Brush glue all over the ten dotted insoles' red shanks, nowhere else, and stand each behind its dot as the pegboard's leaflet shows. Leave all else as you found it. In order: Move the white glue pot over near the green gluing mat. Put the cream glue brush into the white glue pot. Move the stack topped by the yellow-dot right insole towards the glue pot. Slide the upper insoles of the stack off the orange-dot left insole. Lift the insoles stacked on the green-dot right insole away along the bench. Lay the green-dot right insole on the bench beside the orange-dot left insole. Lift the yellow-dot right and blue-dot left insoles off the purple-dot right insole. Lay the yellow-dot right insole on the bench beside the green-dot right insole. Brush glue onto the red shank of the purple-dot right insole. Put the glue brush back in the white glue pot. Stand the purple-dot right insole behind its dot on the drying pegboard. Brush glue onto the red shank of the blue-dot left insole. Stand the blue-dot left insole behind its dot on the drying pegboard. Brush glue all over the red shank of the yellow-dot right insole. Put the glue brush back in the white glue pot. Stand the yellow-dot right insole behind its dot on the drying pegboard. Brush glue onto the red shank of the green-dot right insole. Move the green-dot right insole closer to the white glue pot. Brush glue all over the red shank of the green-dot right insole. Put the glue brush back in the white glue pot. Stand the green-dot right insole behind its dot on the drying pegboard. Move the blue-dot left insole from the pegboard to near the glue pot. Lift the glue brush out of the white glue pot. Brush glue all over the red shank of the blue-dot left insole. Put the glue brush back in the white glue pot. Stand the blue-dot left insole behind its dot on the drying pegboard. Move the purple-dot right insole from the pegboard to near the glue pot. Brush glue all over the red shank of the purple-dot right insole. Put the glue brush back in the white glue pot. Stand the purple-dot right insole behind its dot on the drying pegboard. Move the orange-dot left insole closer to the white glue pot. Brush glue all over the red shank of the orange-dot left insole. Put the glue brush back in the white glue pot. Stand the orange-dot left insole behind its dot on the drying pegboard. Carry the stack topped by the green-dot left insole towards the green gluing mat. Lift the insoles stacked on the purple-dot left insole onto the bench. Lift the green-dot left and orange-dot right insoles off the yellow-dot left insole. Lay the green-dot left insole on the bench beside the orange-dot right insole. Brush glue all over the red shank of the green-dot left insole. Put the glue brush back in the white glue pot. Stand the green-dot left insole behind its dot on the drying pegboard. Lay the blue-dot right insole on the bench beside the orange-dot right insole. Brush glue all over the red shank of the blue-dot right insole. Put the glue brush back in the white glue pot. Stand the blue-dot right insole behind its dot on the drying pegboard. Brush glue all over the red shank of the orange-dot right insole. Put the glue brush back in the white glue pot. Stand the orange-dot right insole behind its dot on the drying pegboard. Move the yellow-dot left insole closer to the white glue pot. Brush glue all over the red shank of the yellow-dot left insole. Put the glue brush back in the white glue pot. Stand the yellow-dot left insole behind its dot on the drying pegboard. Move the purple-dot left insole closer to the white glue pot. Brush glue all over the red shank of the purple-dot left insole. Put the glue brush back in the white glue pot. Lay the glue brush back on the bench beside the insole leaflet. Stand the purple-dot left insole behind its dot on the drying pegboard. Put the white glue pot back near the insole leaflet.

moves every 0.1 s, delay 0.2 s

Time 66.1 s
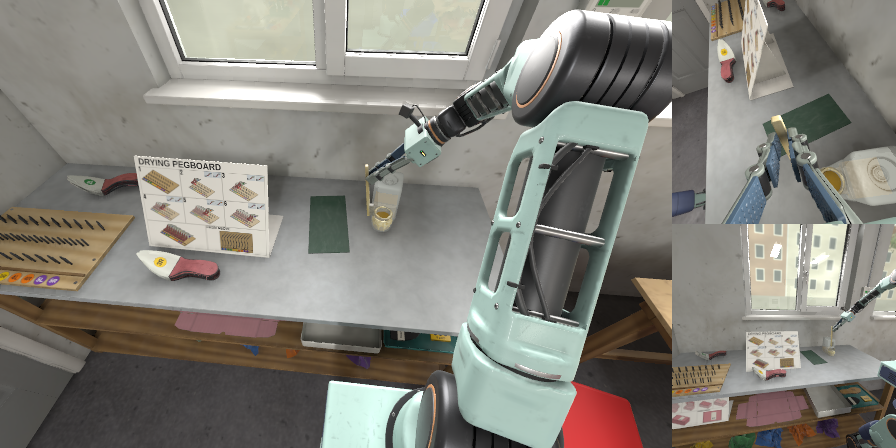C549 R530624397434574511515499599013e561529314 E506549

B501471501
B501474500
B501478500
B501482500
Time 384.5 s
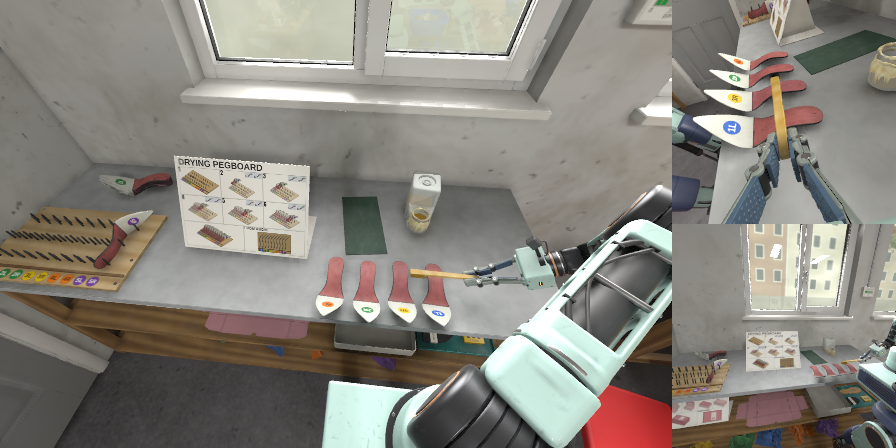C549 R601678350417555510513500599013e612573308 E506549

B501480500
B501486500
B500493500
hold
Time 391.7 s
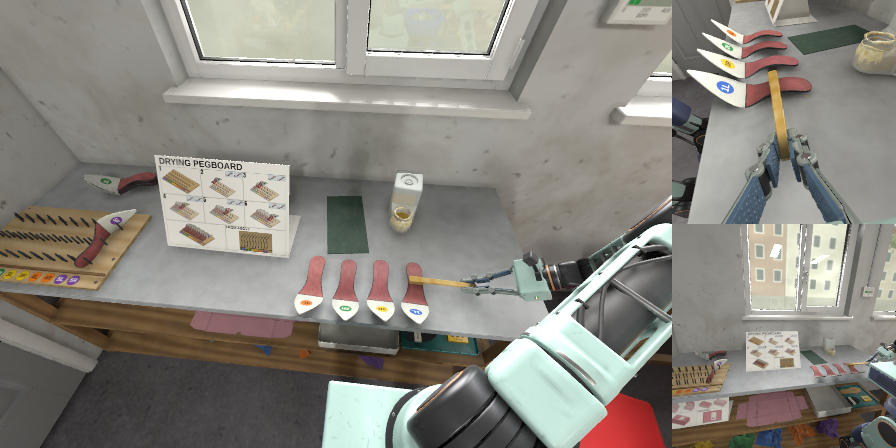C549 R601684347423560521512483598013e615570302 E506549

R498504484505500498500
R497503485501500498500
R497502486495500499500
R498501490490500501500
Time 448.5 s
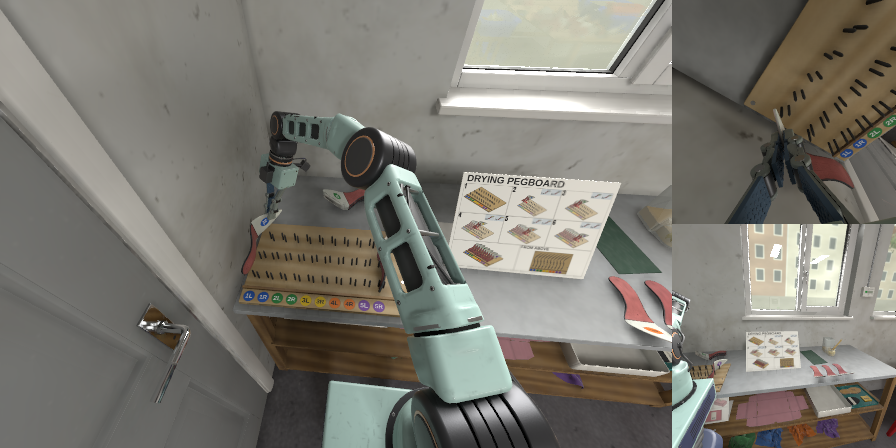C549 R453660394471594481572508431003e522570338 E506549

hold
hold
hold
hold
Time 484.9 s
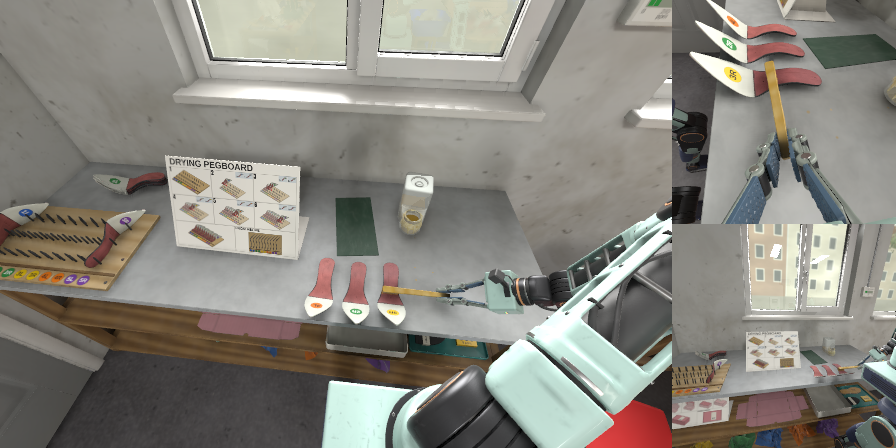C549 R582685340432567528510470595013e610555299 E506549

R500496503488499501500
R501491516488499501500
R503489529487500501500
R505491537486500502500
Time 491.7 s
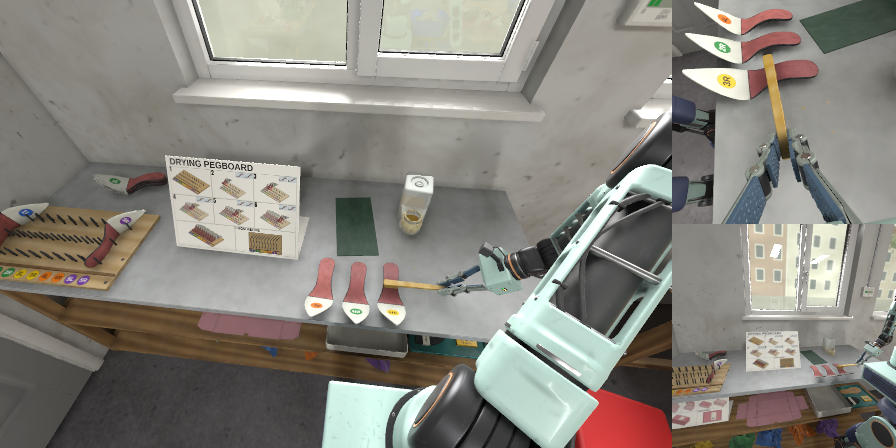C549 R583682347437577509510497599013e596550312 E506549

R503504522488501500500
R502504519492500500500
R502505517496500499500
R502504516498500499500
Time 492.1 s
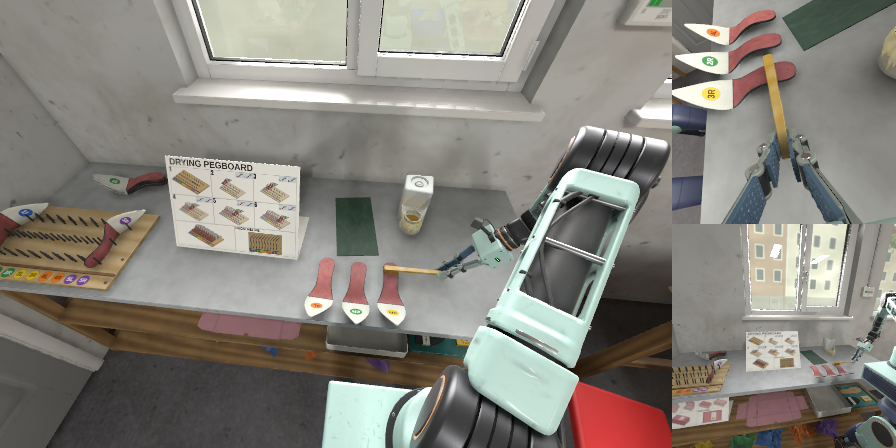C549 R584683359436576493510518598013e591561323 E506549

R502504516
R502504516502500500500
R502502513505501499500
R501496499509501499500
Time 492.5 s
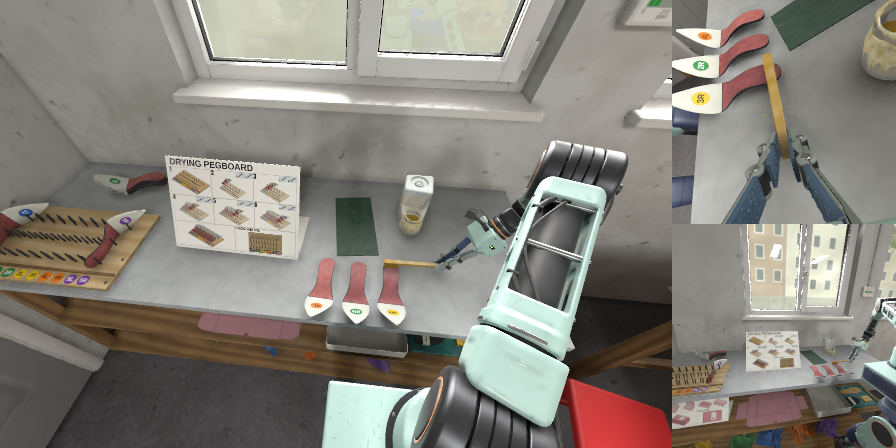C549 R585685366437577488509522597013e589568327 E506549

R498490483513500499500
R496489466514500498500
R494492456514500498500
R494498459514500498500
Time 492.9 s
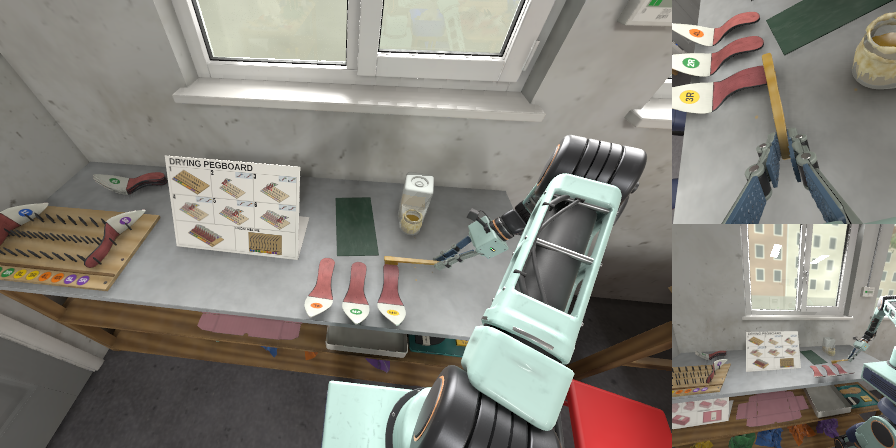C549 R585683366438578499510510599013e591562323 E506549

R495503468514499499500
R496505476512499499500
R497505480511500499500
R497505483510500498500e515498480
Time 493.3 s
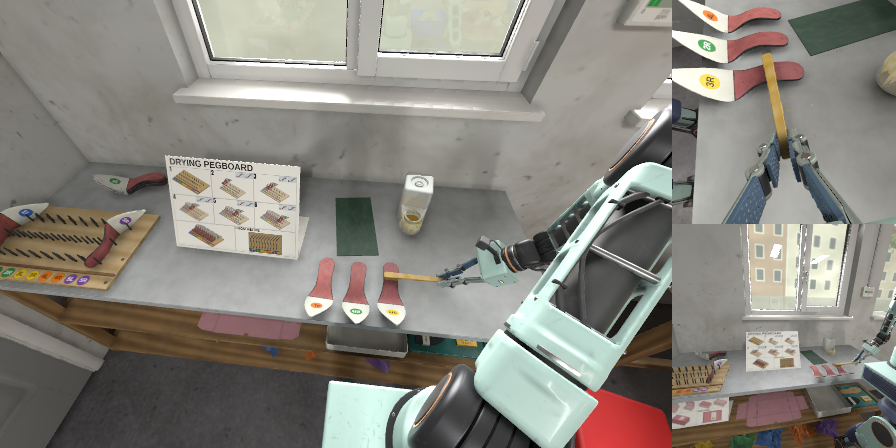C549 R583682349440578517510487599013e598548309 E506549

R498505483508500498500
R498505484504500499500
R499504485
R499503488495500500500
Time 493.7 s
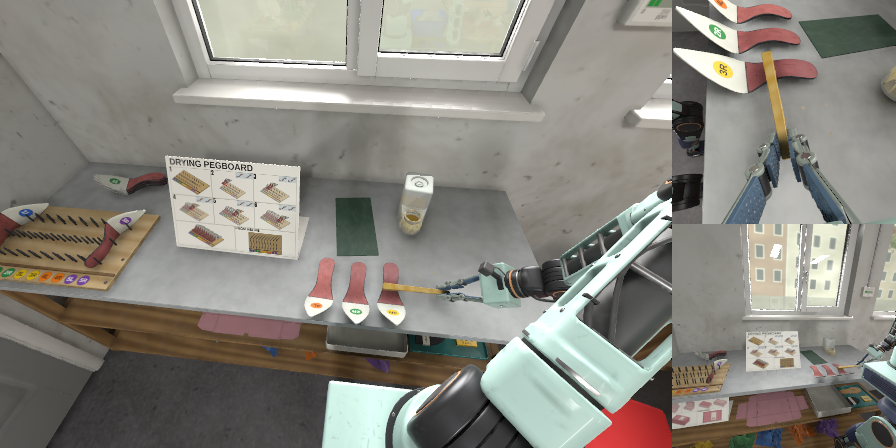C549 R582684341442577529510472595013e605547300 E506549

R500501491492500500500
R500500496494500500500
R500500499
hold
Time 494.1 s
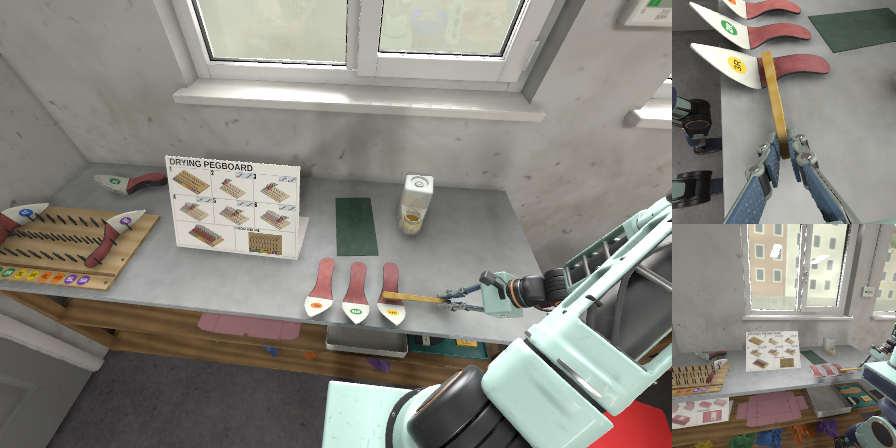C549 R582686336443578525510476597013e605546300 E506549

hold
R504499496501500500500
R505497493502500500500
R488498497
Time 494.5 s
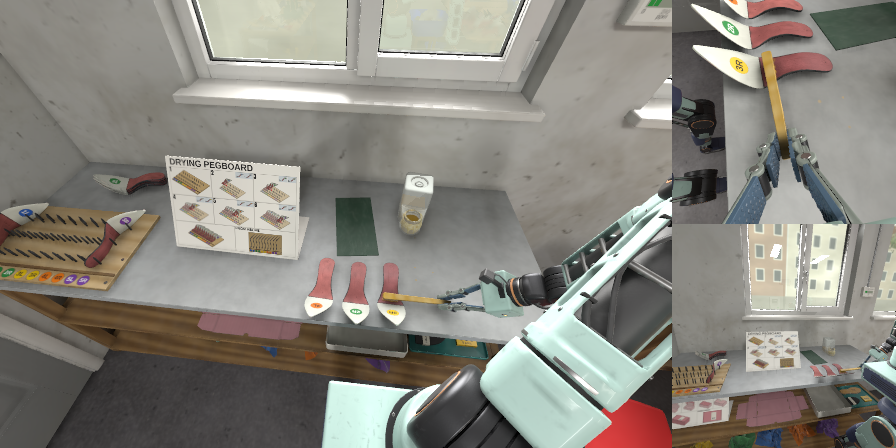C549 R582686335443578524510478597013e604546301 E506549

R470500503
R477502503
R497502500
R512501498500500500500
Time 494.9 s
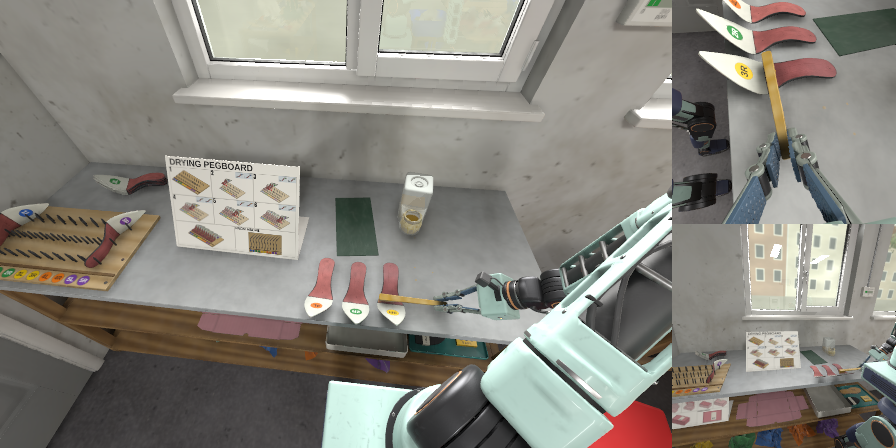C549 R576685334443578525510477597013e604545299 E506549

R518501498
R520500498
R520500497
R523500496500500499500
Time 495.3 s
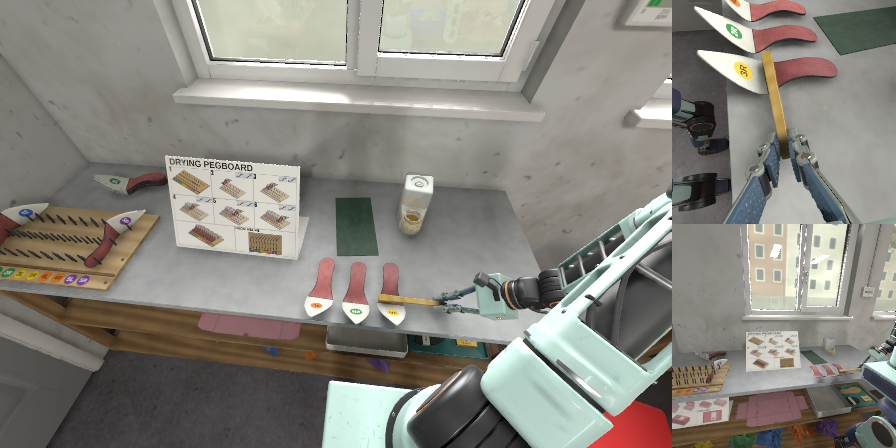C549 R579686334443578525510477597013e604545299 E506549

R522500497
R503498500
R481497503
R465498505
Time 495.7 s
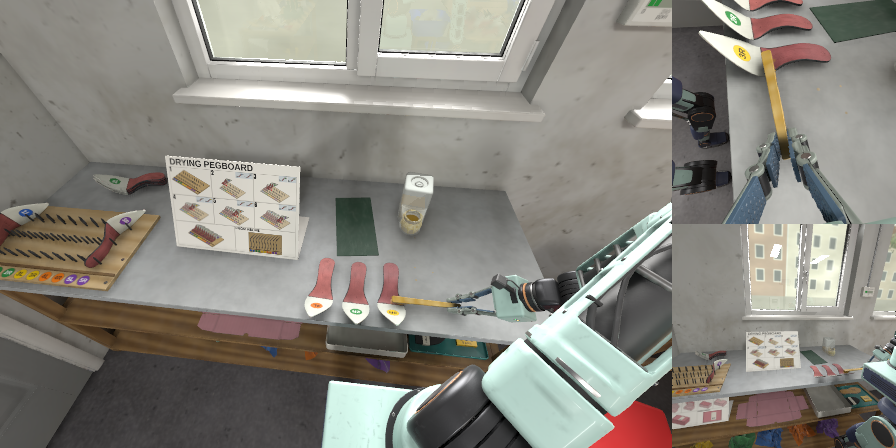C549 R589686333444579525510476597013e606547298 E506549

R461500505
R477502502
R497502500500500500500
R512501499
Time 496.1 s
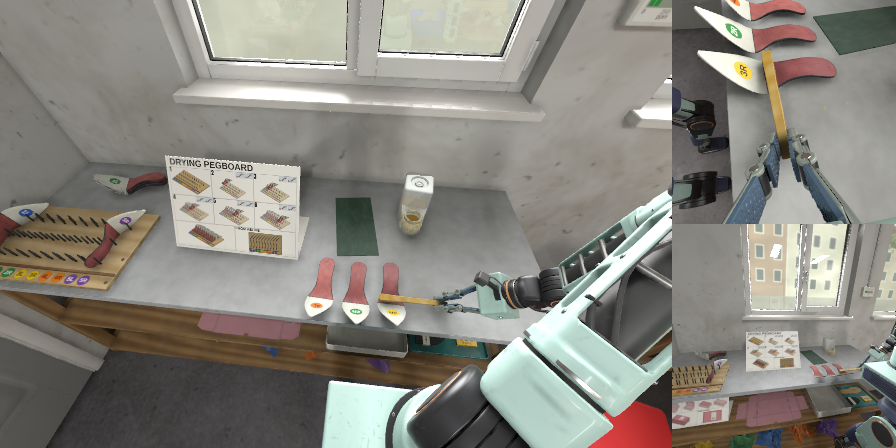C549 R576685334444579525510477597013e603544299 E506549

R519501498
R520500497500500499500
R520500497
R523500497
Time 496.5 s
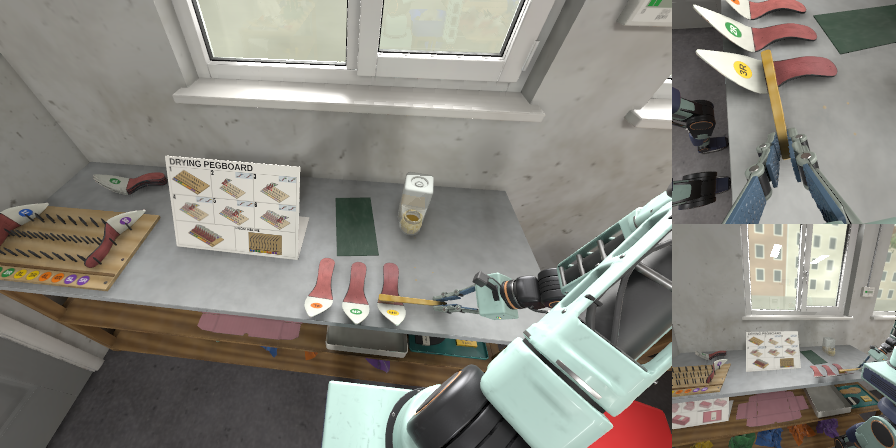C549 R578685334444579525510477597013e604545299 E506549

R522500497
R503498500
R481497502
R465498505
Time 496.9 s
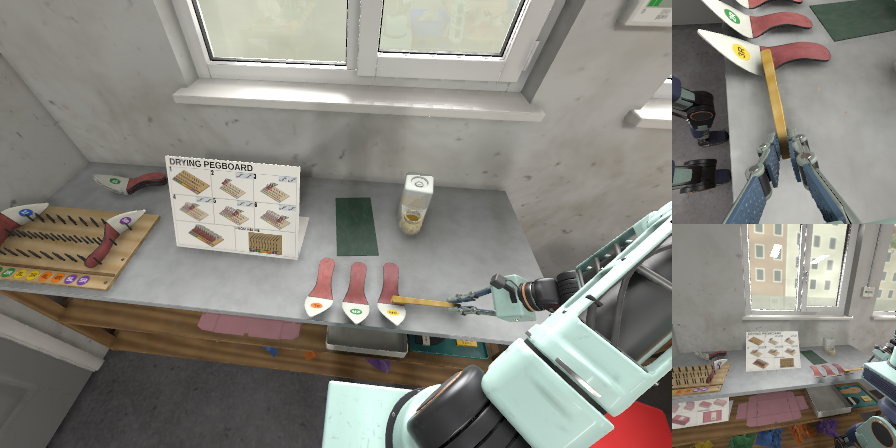C549 R589685333445579525510476597013e606546298 E506549

R461500505
R477502503
R498502500500500499500
R512501499
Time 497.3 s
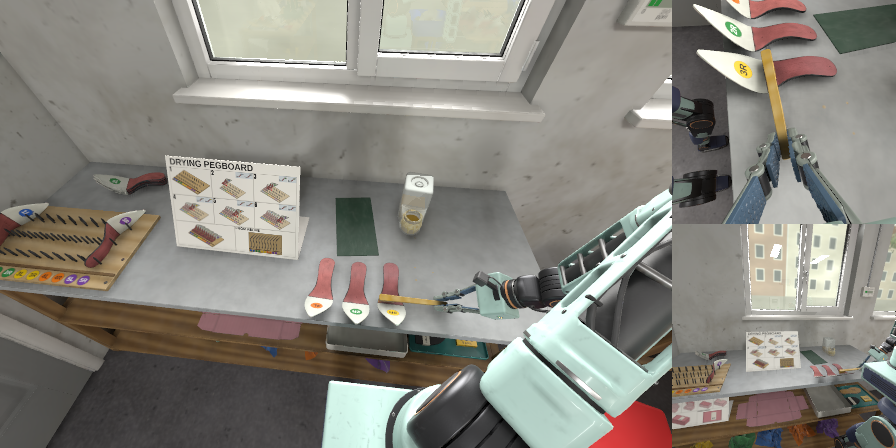C549 R576685334445580525510477597013e603543299 E506549

R518500498
R520500497
R520500497
R522500497499501499500
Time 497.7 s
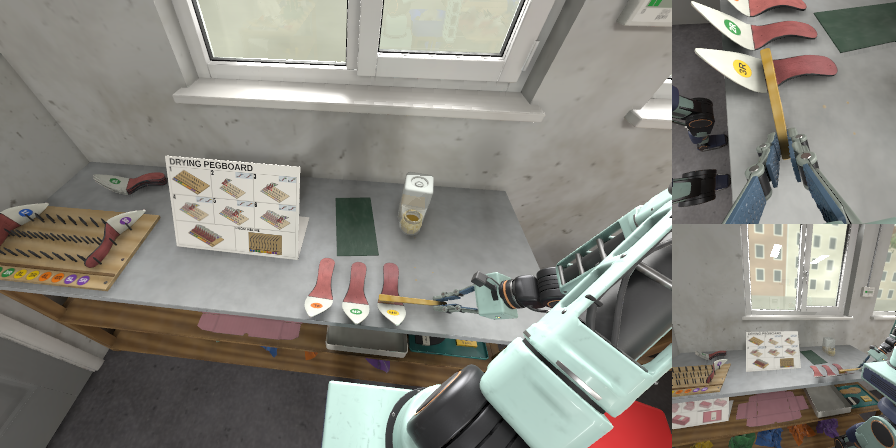C549 R579685334446580525510476597013e603544299 E506549

R522500497
R503499500
R481497502
R465498504
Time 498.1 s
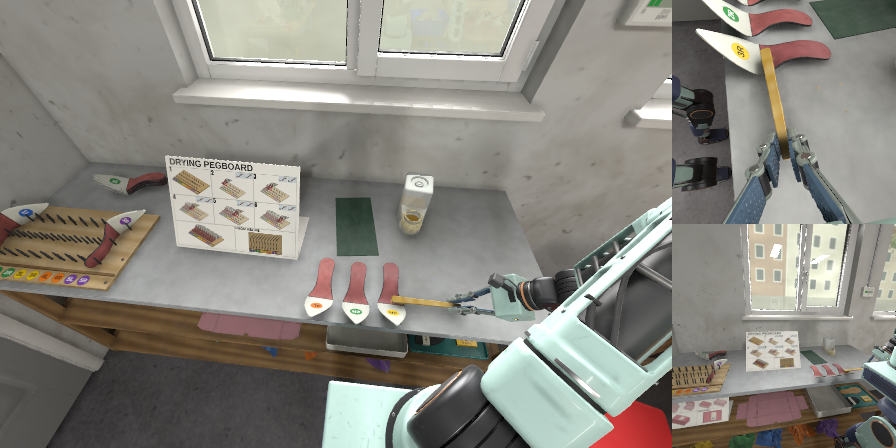C549 R589685333447581525510477597013e605545298 E506549

R461500505
R476502503
R498502501
R512501499501500500500
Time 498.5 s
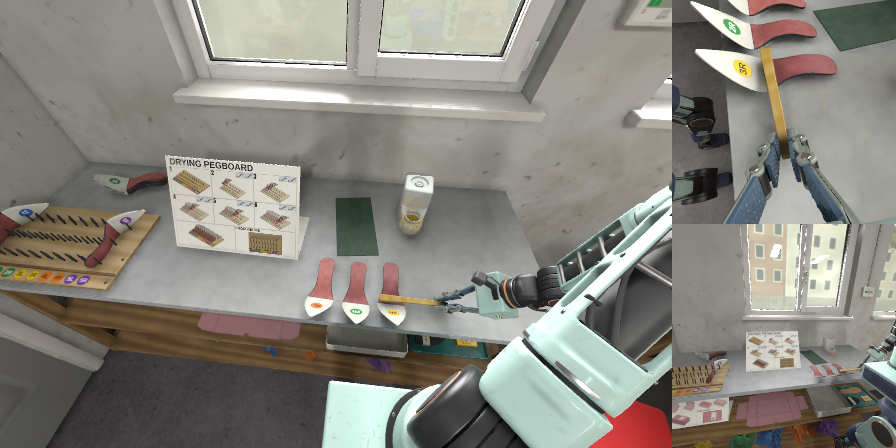C549 R576685334447581525510477597013e602542299 E506549

R518501497
R520500497
R521500497
R523500497499500499500
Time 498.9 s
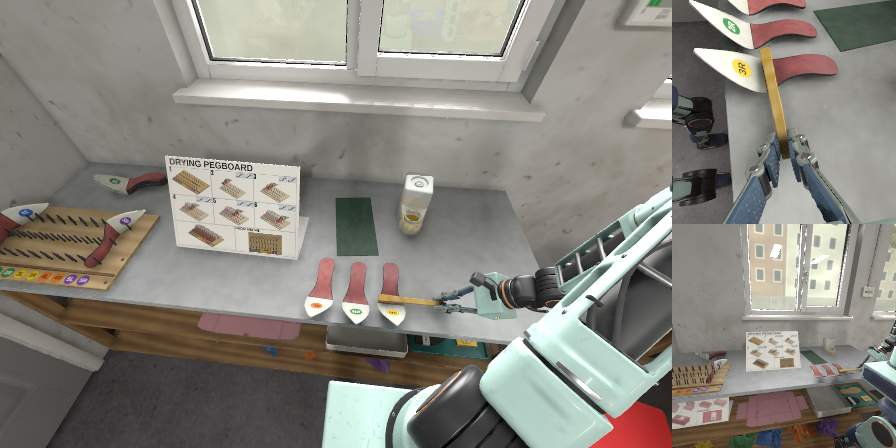C549 R579685334447581525510476597013e603543298 E506549

R522500497
R504498500
R481497502
R464498505
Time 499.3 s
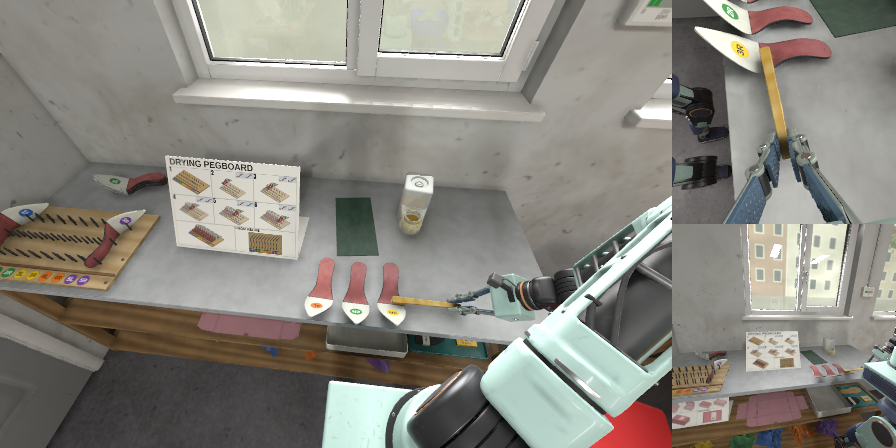C549 R588685333448582525510477597013e604544298 E506549

R461500506
R477502503
R498502500501500500500
R512501498
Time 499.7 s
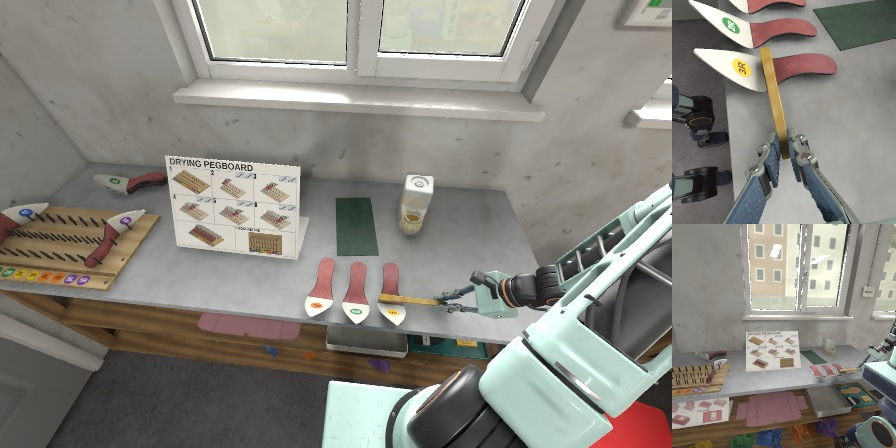C549 R578685334448582525510477597013e601542299 E506549

R518500497
R519500497499500499500
R520500498
R523500497
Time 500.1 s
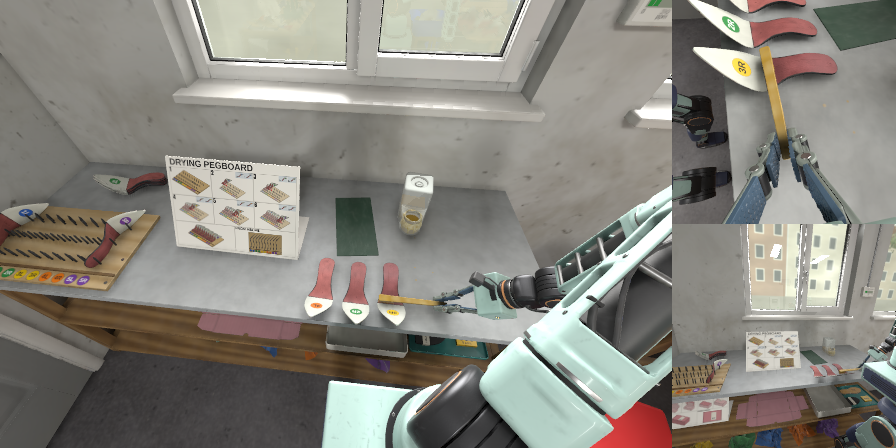C549 R579685334448582525510476597013e603543298 E506549

R522500497
R504499499
R482497503500501499500
R465498505
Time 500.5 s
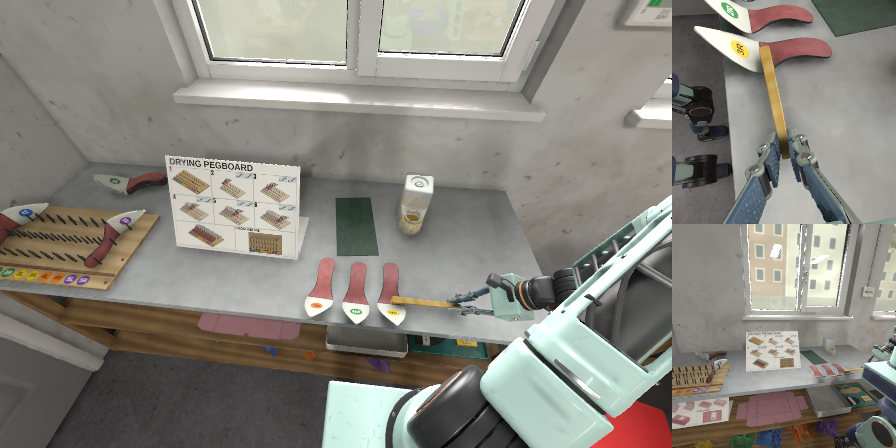C549 R587685333449582525510477597013e604544298 E506549

R460500505
R477502503
R498502501
R512501498
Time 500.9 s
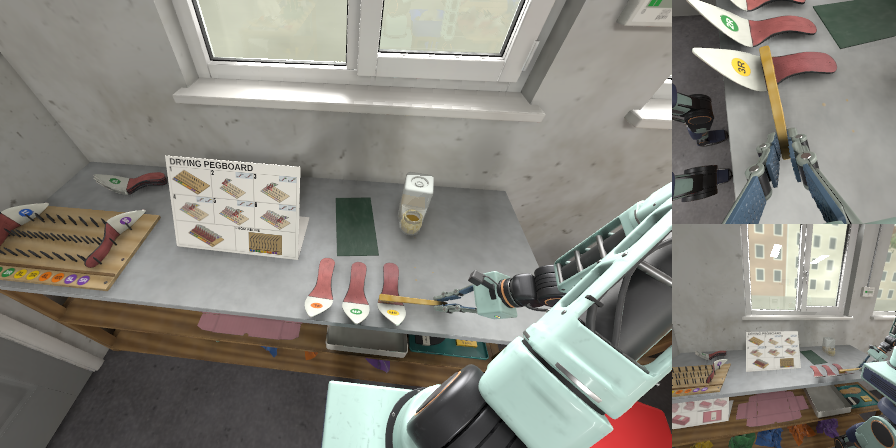C549 R576685334450583525510477597013e601541298 E506549

R518500497
R520500497500500499500
R519500497
R520500498
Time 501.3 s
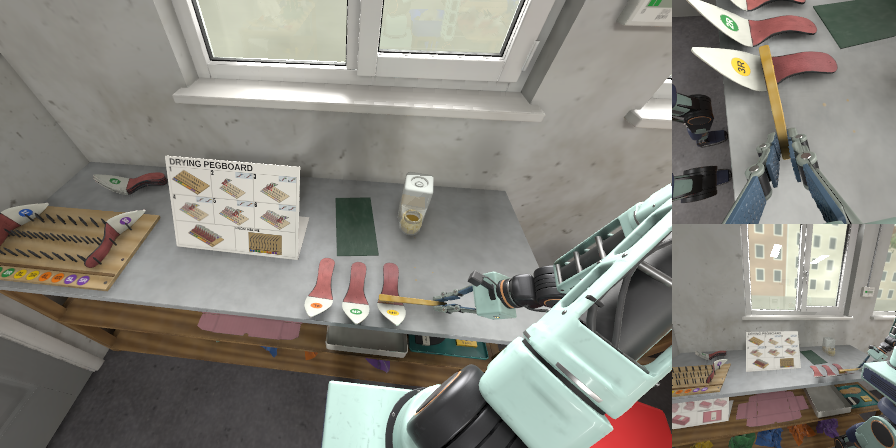C549 R579685334450583525510477597013e602542298 E506549

R521500497500500499500
R514500498
hold
hold
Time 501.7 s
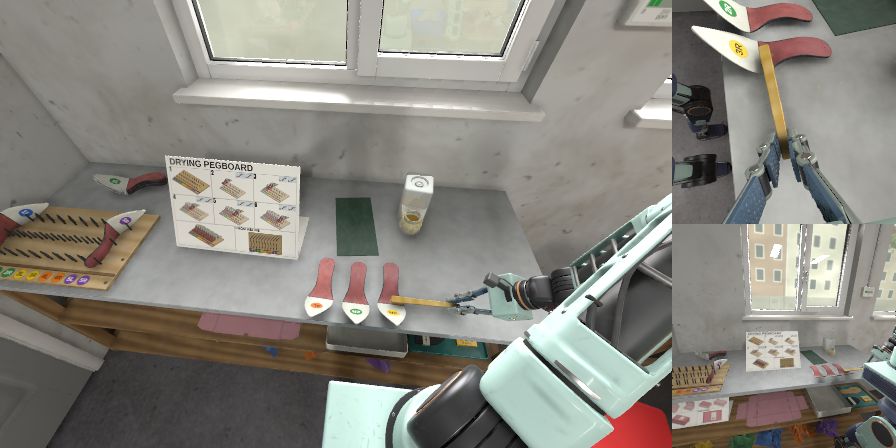C549 R588685333451583525510477597013e603543298 E506549

hold
R489499502
R477497503
R467498504
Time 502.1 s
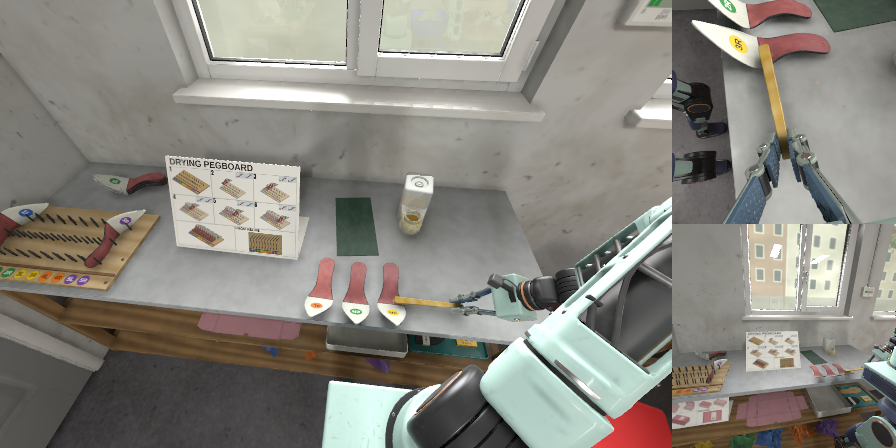C549 R589685333451583525510476597013e603543297 E506549

R463500505
R478502503
R498502500
R512501499
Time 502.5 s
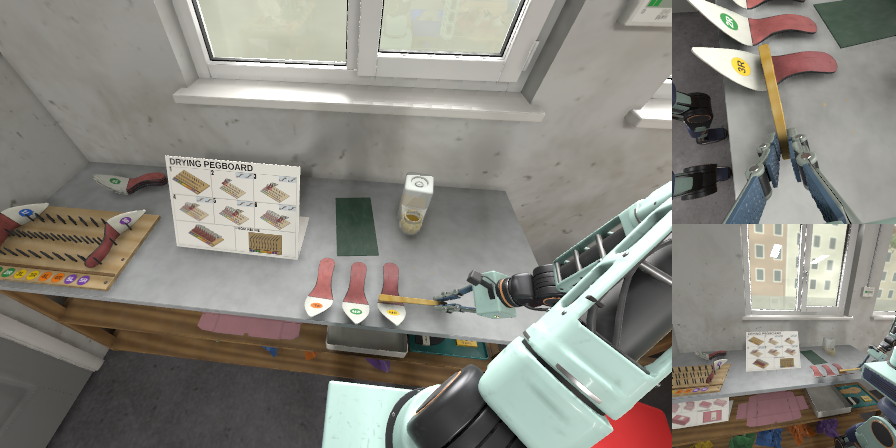C549 R576685334451584525510477597013e601540298 E506549

R519500498500500500500
R520500497
R520500497500501499500
R523500497
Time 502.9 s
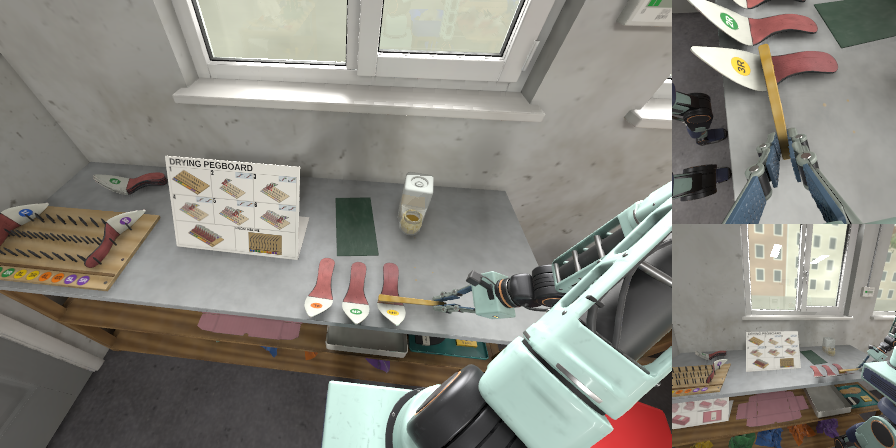C549 R579685334451584525510477597013e601541298 E506549

R522500497500500499500
R504499499
R481497503
R465497505
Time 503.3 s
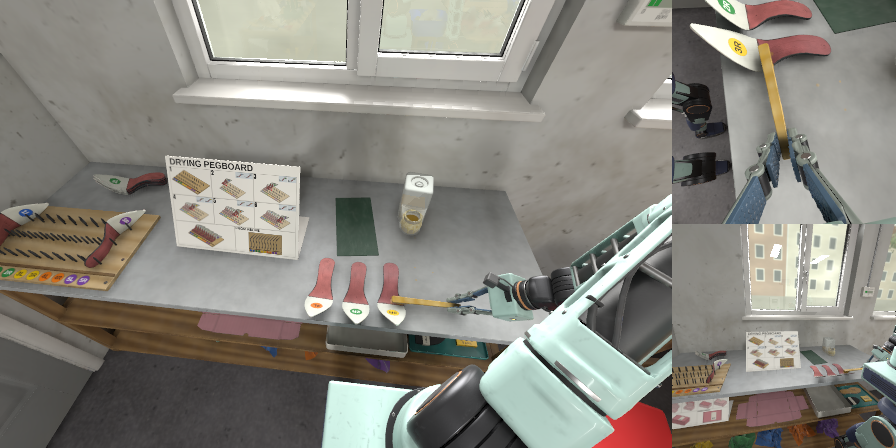C549 R588685333452584526510476597013e603542297 E506549

R462500505
R477502503
R496502500
R511501498500500500500
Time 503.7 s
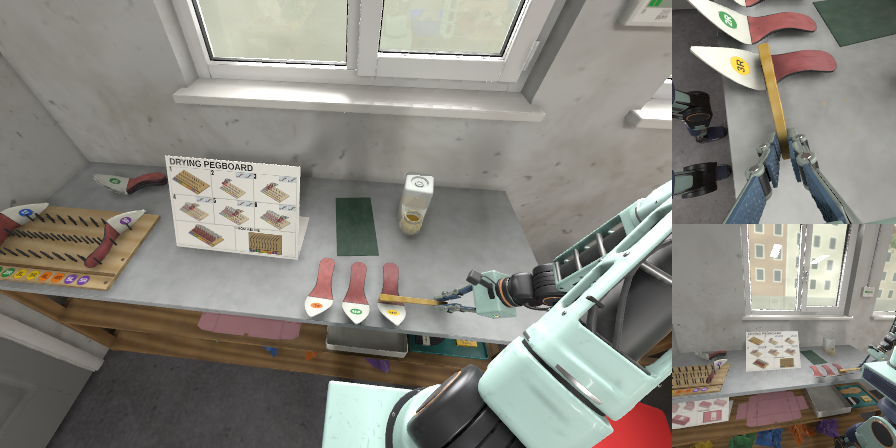C549 R577684334453584525510476597013e600540298 E506549

R518501497
R520500497
R520500497
R523500497
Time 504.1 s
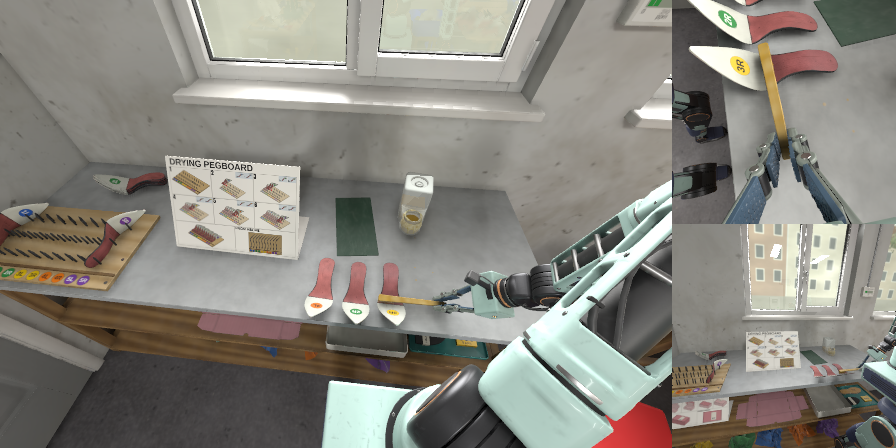C549 R578685334453585525510476597013e601540298 E506549

R522500497500500499500
R504498500
R482497503
R465498505
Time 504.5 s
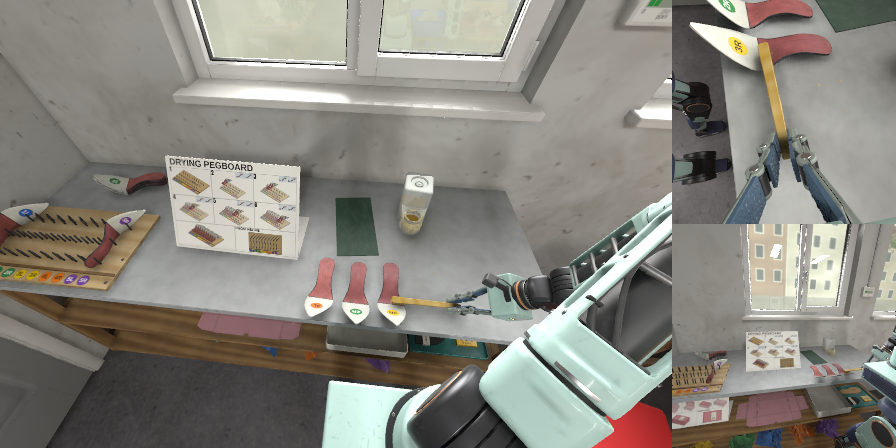C549 R588685333453585525510476597013e602541297 E506549

R461500505
R477502503
R497502500
R512501498500500500500
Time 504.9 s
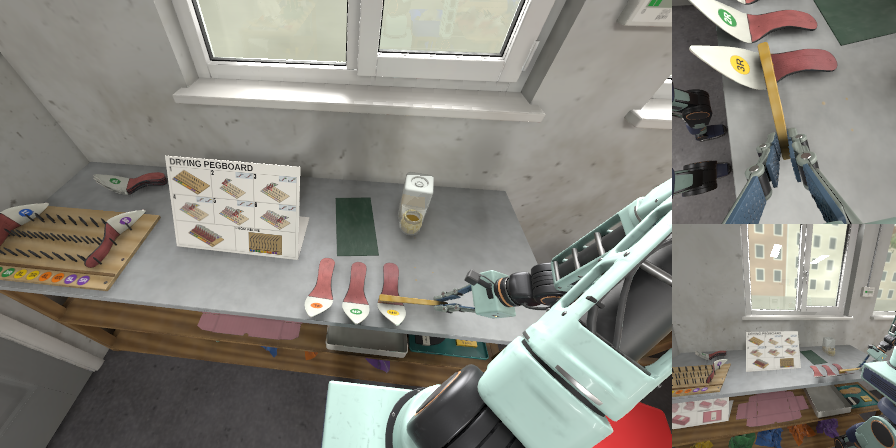C549 R576684334454585525510477597013e600539298 E506549

R519501498
R520500498
R520500497
R522500496500501499500
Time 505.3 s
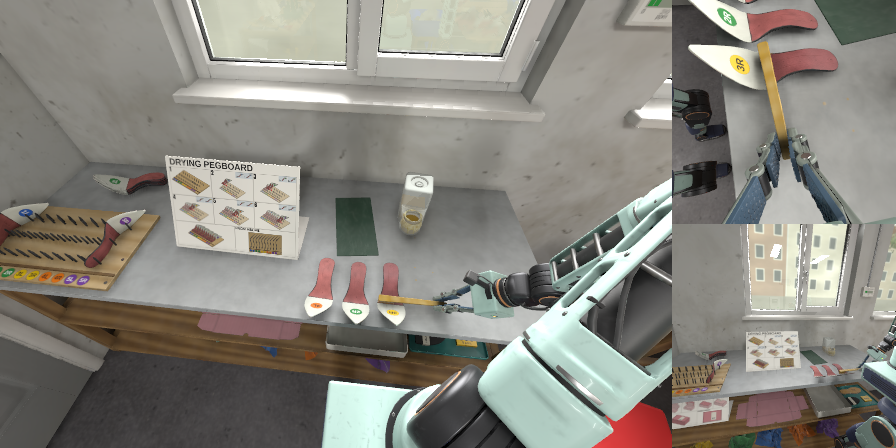C549 R579685334454585525510477597013e600540298 E506549

R521500497
R504498500
R482497502
R465498505
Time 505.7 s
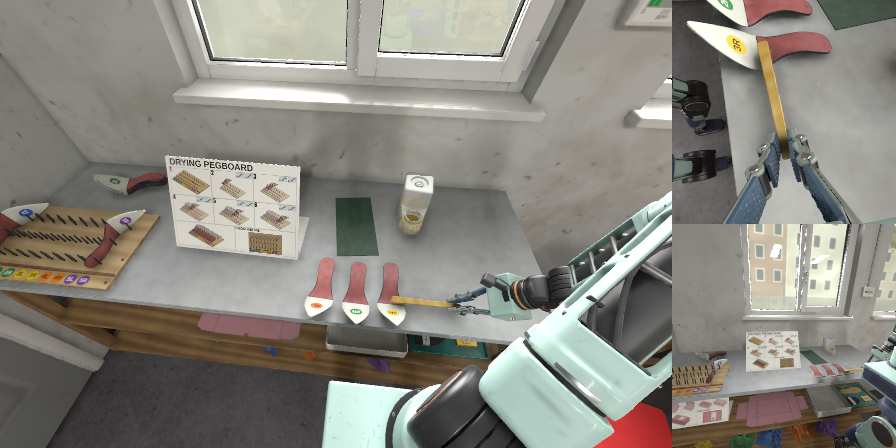C549 R588685333455586526510476597013e602540297 E506549

R460500506
R477502503
R497502500500500500500
R512501498
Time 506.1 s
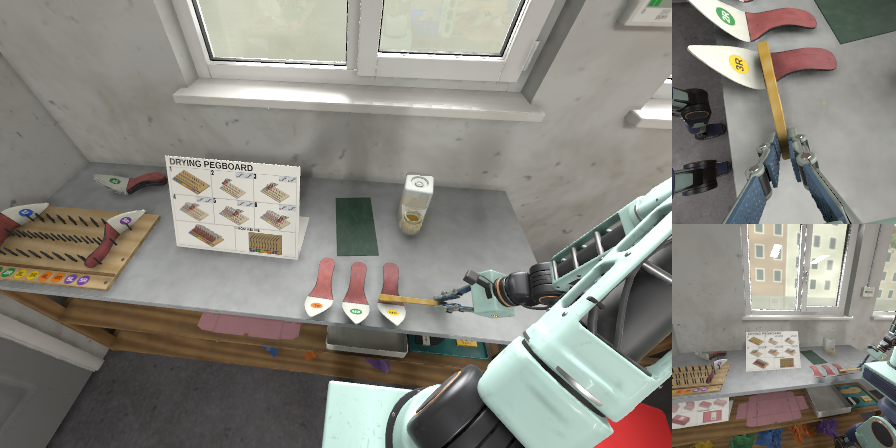C549 R576684334456586525510477597013e599538297 E506549

R519501497
R520500497
R520500498500500499500
R523500497
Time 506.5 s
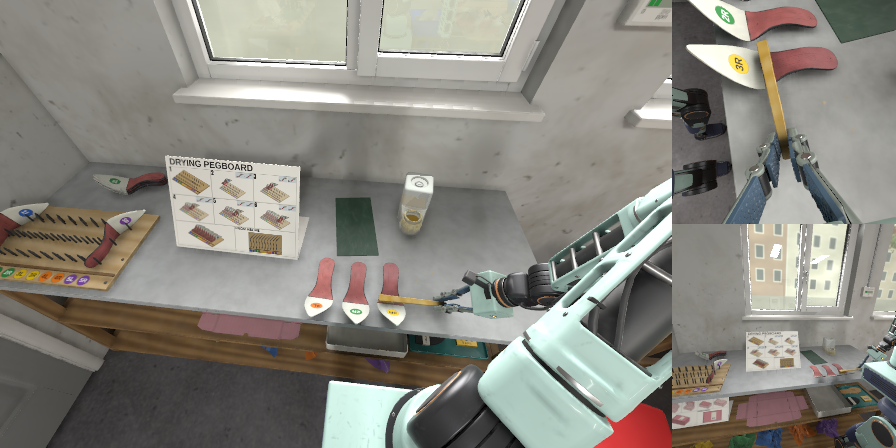C549 R579685334456586525510477597013e600539297 E506549

R522500497
R503498499
R481497502
R465498505e490493505
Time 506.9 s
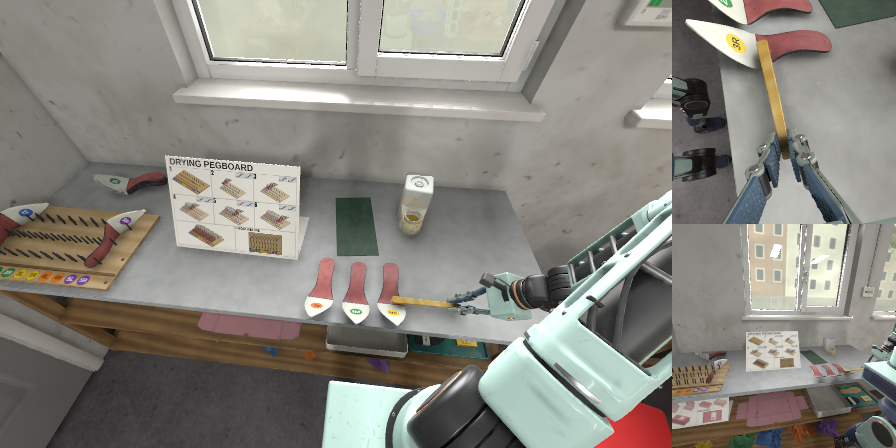C549 R588685333456586526510476597013e601540297 E506549

R461500506
R477502503
R497502500500500500500
R511501498500500500500
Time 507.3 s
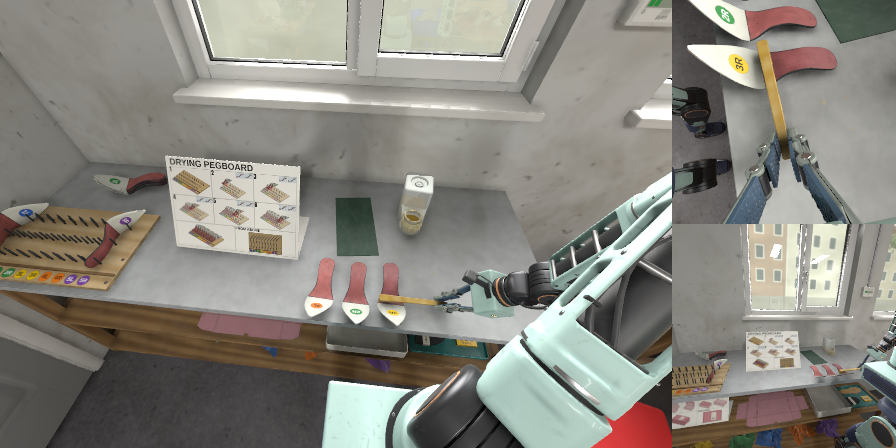C549 R576684334457587525510477597013e598538298 E506549

R518501497
R521500497
R520500498
R523500497500500499500
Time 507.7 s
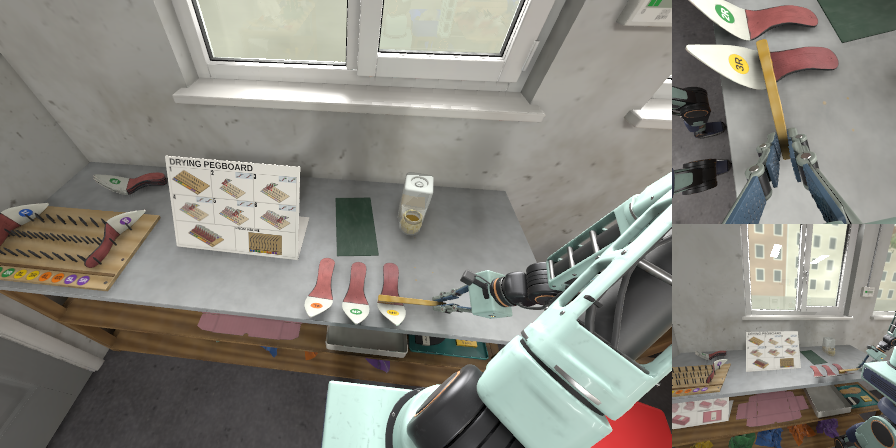C549 R579685334457587525510477597013e599538298 E506549

R522500497
R504498499500501499500
R481497503
R465498505
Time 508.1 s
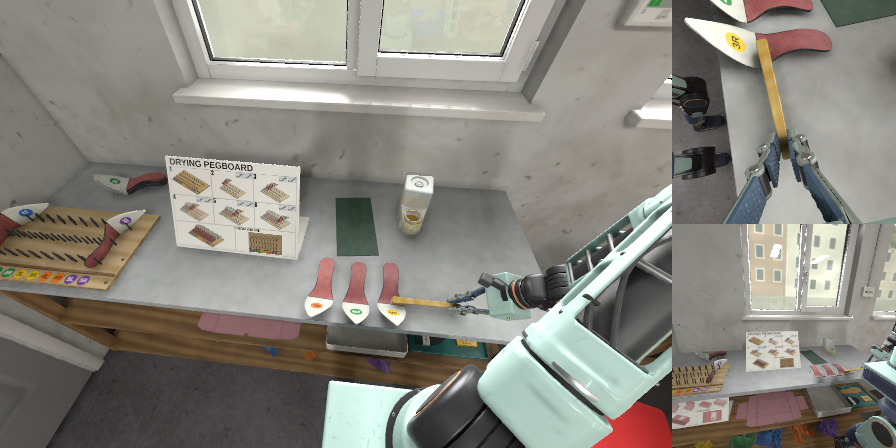C549 R588685333458587525510476597013e600539298 E506549

R461500505
R476502503
R497502500
R512501498
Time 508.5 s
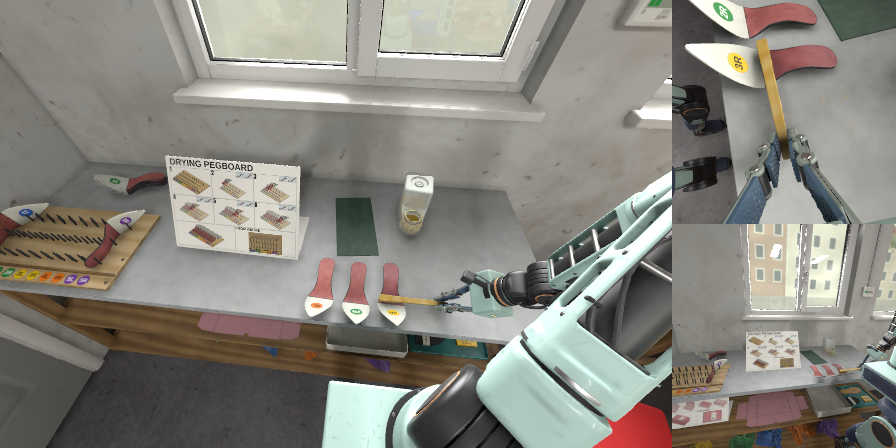C549 R576684334459588525510477597013e598537298 E506549

R519501498500500500500
R520500497
R519500497500500499500
R520500497
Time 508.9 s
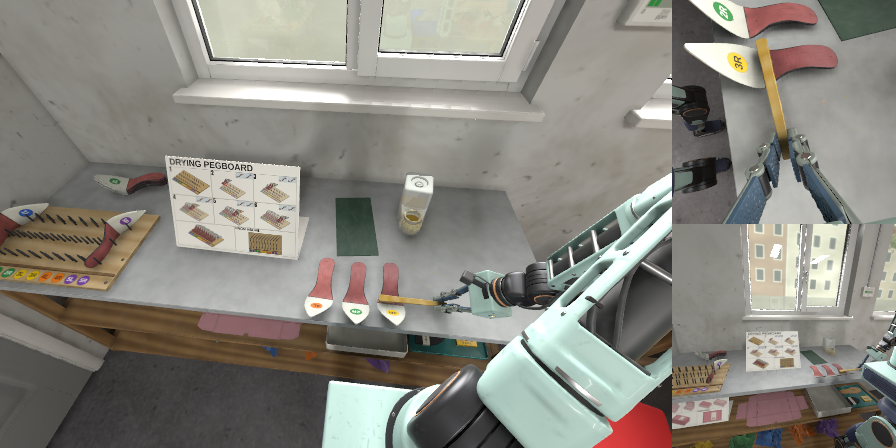C549 R579685334458587526510476597013e599538298 E506549

R521500497499500499500
R513500498
R504500500
hold
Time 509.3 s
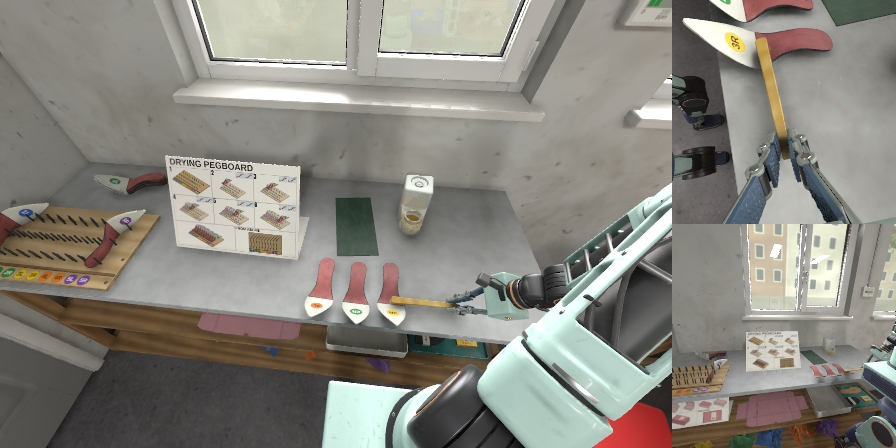C549 R588685332459588525510477597013e599539297 E506549

hold
R500491501
R500481504500500499500
R499473516499500497500
